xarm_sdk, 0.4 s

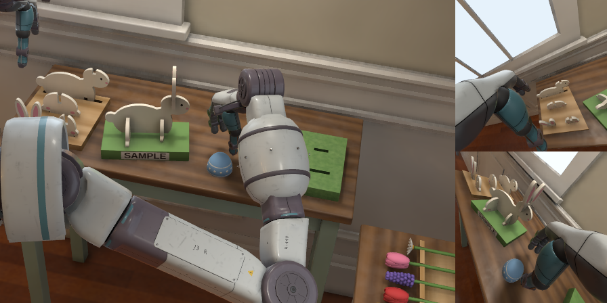R 461 -591 94, 2 -2 -100, 96 26 1, 67, tips 21 15 153, 34 101 155, 9 102 155. L 595 -128 283, 0 0 -100, -100 7 0, 119, tips 22 14 152, 30 -130 154, 6 -130 154. Base. Camera -880 -335 1170, 76 -15 -64, -14 -99 7
right.set_servo_cartesian([461.3, -591.4, 93.6, 179.4, 1.6, 105.2])
right.set_gripper_position(476)
right.move_thumb(21.5, 14.5, 153.3)
right.move_index(33.7, 101.2, 154.8)
right.move_middle(9.0, 101.8, 154.5)
left.set_servo_cartesian([595.4, -128.4, 283.4, 179.9, -0.1, -94.2])
left.set_gripper_position(850)
left.move_thumb(21.5, 13.5, 151.9)
left.move_index(29.9, -129.7, 153.6)
left.move_middle(5.8, -130.2, 154.5)
base.move(0.0, 0.0, 0.0)

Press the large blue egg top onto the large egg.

right.set_servo_cartesian([448.7, -578.7, 79.5, 179.7, 0.7, 105.2])
right.set_gripper_position(477)
right.move_thumb(21.5, 15.0, 153.3)
right.move_index(33.9, 100.8, 154.8)
right.move_middle(9.0, 102.0, 154.5)
left.set_servo_cartesian([595.5, -128.6, 283.4, 179.9, 0.0, -94.2])
base.move(-0.1, 0.0, 0.0)
